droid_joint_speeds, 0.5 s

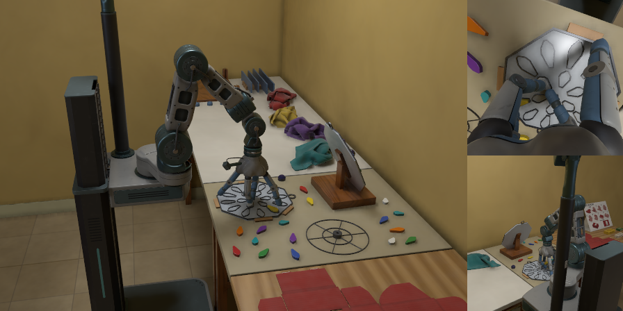R joints 71 -71 6 138 5 38 -64, 365 -177 32, -4 -7 -100, 47 88 -8, 6, tips 0 -12 154, 109 0 150, 0 13 154, -98 0 156. Torso joints 576. Base. Camera 22 -1645 884, 17 89 -42, 98 -19 0

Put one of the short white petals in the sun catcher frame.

[0.12, 0.07, -0.01, 0.02, -0.19, -0.10, -0.08, 0.98, 0.000, 0.000, 0.000, 0.000, 0.000, 0.000, 0.000, 0.000, 0.000, 0.000, 0.000, 0.000, 0.000, 0.000, 0.000, 0.000]
